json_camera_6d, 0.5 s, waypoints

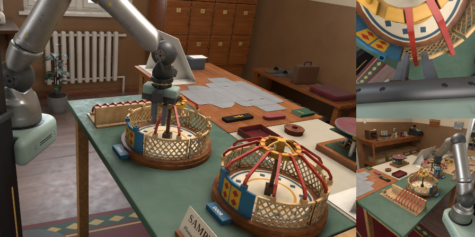R -62 7 1138, -9 91 40, 96 19 -22, 22. Base. Camera 596, 10 -91 -39
{"arm": {"position": [-0.062, 0.007, 1.138], "rotation": [0.280, -0.361, 0.889, 0.956, 0.193, -0.223], "gripper": 0.022}, "base": [0.000, 0.000, 0.000]}

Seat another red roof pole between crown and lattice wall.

{"arm": {"position": [-0.066, -0.105, 1.162], "rotation": [0.588, -0.270, 0.762, 0.803, 0.305, -0.512], "gripper": 0.022}, "base": [0.000, 0.000, 0.000]}
